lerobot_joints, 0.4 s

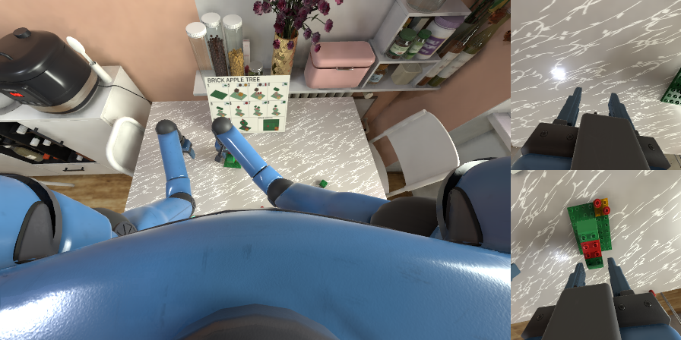R joints -39 26 76 0 -102 46, 476 107 118, 0 0 -100, -13 -99 0, 44. L joints 16 14 86 0 -100 -23, 508 335 73, 0 0 -100, -13 -99 0, 52. Torso joints 726. Base. Camera 88 -2 857, 38 -1 -92, -3 -100 0
{"right_j1.pos": -39.1, "right_j2.pos": 25.9, "right_j3.pos": 76.3, "right_j4.pos": 0.2, "right_j5.pos": -102.1, "right_j6.pos": 46.5, "right_grip.pos": 46, "left_j1.pos": 15.5, "left_j2.pos": 14.3, "left_j3.pos": 85.7, "left_j4.pos": -0.2, "left_j5.pos": -99.9, "left_j6.pos": -22.8, "left_grip.pos": 55, "t1.pos": 726.4, "forward.pos": 0.0, "left.pos": 0.0, "turn_left.pos": 0.0}

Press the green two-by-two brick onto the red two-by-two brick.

{"right_j1.pos": -34.5, "right_j2.pos": 18.2, "right_j3.pos": 91.1, "right_j4.pos": 0.2, "right_j5.pos": -109.0, "right_j6.pos": 46.2, "right_grip.pos": 55, "left_j1.pos": 15.5, "left_j2.pos": 14.2, "left_j3.pos": 85.7, "left_j4.pos": -0.2, "left_j5.pos": -99.9, "left_j6.pos": -22.8, "left_grip.pos": 55, "t1.pos": 726.4, "forward.pos": 0.0, "left.pos": 0.0, "turn_left.pos": 0.0}
